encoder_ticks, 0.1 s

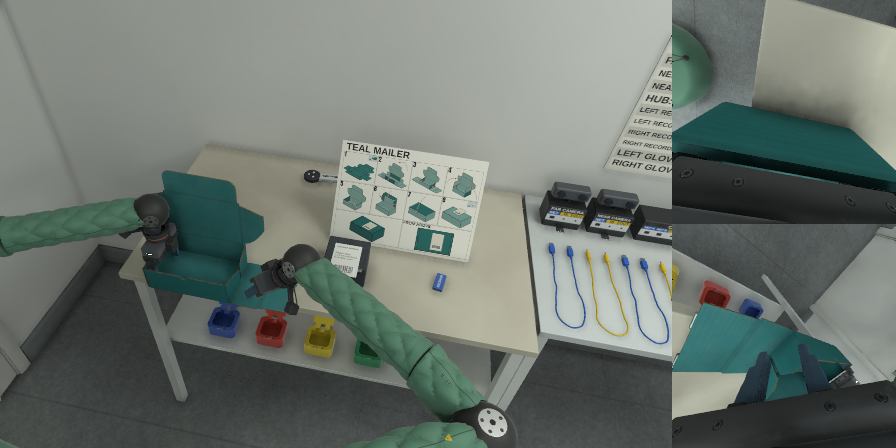R joints 80 63 -81 121 101 -58 5, 677 -184 888, 13 60 -79, -77 56 30, 35. L joints 79 38 -81 105 82 -94 -25, 758 110 815, 0 0 -100, 100 -1 0, 100. Torso joints 527. Base. Camera -78 -495 1891, 72 11 -69, 20 -98 5
2961,2765,1131,3425,3196,1392,2103,35,2944,2483,1130,3238,2977,976,1762,100,527,0,0,2048

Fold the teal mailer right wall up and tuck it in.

2956,2802,1091,3533,2962,1448,2048,75,2936,2483,1125,3237,2970,985,1760,100,526,0,0,2048
